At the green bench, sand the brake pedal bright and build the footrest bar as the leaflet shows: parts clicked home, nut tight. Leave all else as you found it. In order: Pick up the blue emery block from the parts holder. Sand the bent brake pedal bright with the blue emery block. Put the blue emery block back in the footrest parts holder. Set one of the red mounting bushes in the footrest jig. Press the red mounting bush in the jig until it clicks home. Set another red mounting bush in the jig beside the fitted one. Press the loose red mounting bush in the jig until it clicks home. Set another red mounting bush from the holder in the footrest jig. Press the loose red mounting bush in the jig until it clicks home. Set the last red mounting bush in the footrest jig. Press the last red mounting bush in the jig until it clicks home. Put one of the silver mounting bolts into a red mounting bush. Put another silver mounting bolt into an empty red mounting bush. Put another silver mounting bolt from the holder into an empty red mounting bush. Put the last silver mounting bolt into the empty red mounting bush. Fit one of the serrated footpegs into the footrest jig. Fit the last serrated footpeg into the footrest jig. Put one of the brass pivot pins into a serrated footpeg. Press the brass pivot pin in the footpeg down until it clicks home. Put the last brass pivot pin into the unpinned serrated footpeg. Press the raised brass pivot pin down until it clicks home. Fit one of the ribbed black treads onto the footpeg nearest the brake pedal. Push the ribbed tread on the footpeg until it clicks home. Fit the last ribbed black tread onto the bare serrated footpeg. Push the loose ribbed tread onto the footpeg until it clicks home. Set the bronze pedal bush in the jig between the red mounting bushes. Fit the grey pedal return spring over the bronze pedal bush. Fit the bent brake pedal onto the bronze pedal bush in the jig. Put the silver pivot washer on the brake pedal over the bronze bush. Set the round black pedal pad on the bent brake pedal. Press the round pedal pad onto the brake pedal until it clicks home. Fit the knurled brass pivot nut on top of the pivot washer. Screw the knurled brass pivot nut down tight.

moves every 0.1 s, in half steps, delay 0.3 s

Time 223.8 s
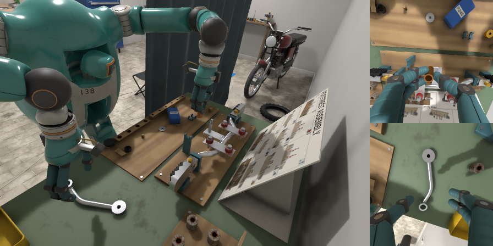C535 R443601329500600500486500401068t500457645i512542646m488541646e376517310 L521585397500600500555500583007t500511645i512487646m488486646e515530472

hold
hold
hold
hold
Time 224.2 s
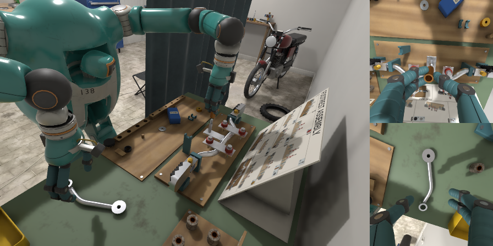C535 R443602329500600500486500401068t500457645i512542646m488541646e376517310 L529584397500600500555500583007t500511645i512487646m488486646e515530470

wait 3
L503510505495500503500
L506522510490500506500
R500500500 L504526509493500504500
L501524504
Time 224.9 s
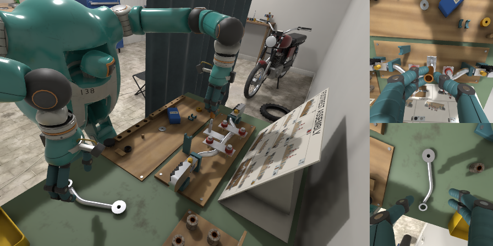C535 R443601329500600500486500401068t500457645i512542646m488541646e376517310 L529584396500600499555501583007t500511645i512487646m488486646e515530470

L501520498
L501518498
L500516500
L499514502
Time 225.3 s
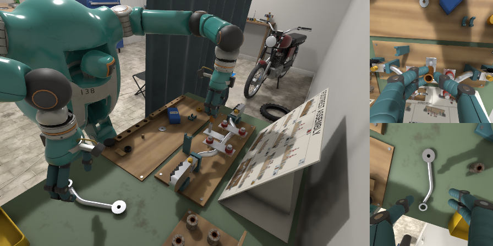C535 R443601329500600500486500401068t500457645i512542646m488541646e376517310 L529589398497600495555505583007t500511645i512487646m488486646e516533474

L500508500
hold
L500500500
hold
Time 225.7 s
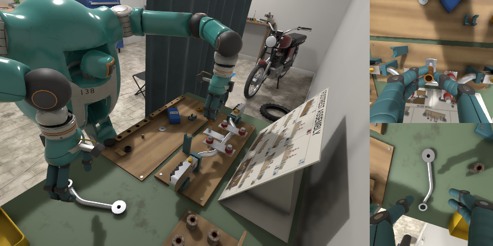C535 R443601329500600500486500401068t500457645i512542646m488541646e376517310 L529593398497600495555505583007t500511645i512487646m488486646e516535474

L500502500
L500510500
L500520500
L500528500
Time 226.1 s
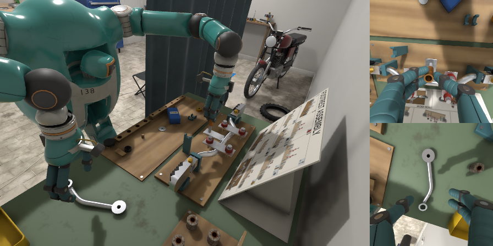C535 R443601329500600500486500401068t500457645i512542646m488541646e376517310 L529593398497600495555505583007t500511645i512487646m488486646e516536474

L500528500
L500524500
L500520500e502502501
L502512501
